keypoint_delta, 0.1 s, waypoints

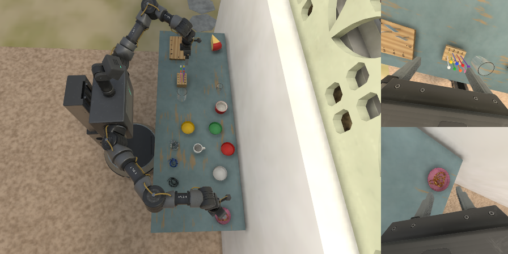R 260 1277 11, 41 88 -23, 55 -44 -71, 55. L 53 1202 1030, 0 100 0, 9 0 -100, 110. Base. Camera 2248, 7 92 38, 100 -7 0

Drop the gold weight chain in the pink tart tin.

done
